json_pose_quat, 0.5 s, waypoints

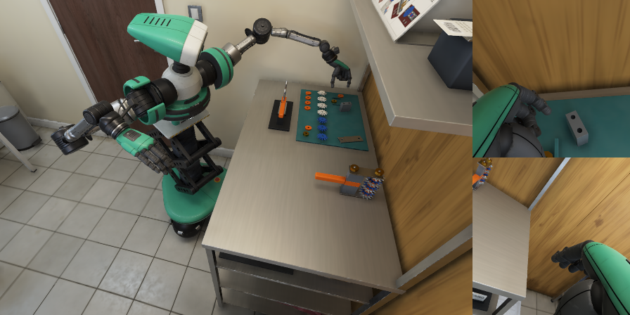R 416 -366 252, 30 9 -95, 92 25 31, 96, tips 15 -12 123, 21 106 124, 4 106 125, -13 107 122, -28 104 102. L 539 679 143, 30 -29 -91, -65 -76 2, 48, tips 15 -4 125, 15 -90 126, 6 -44 74, -10 -40 66, -21 -39 60. Base. Camera 962 -575 815, -49 50 -71, 73 69 -1
{"right": {"position": [0.416, -0.366, 0.252], "rotation": [0.093, 0.599, 0.785, 0.127], "gripper": 0.096, "thumb": [0.015, -0.012, 0.123], "index": [0.021, 0.106, 0.124], "middle": [0.004, 0.106, 0.125], "ring": [-0.013, 0.107, 0.122], "little": [-0.028, 0.104, 0.102]}, "left": {"position": [0.539, 0.679, 0.143], "rotation": [0.084, 0.918, -0.334, 0.195], "gripper": 0.048, "thumb": [0.015, -0.004, 0.125], "index": [0.015, -0.090, 0.126], "middle": [0.006, -0.044, 0.074], "ring": [-0.010, -0.040, 0.066], "little": [-0.021, -0.039, 0.060]}, "base": [0.000, 0.000, 0.000]}

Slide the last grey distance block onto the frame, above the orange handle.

{"right": {"position": [0.415, -0.366, 0.252]}, "left": {"position": [0.582, 0.701, 0.094], "rotation": [0.080, 0.921, -0.323, 0.205], "index": [0.015, -0.091, 0.126], "middle": [0.006, -0.044, 0.075], "ring": [-0.010, -0.040, 0.067], "little": [-0.021, -0.039, 0.059]}}
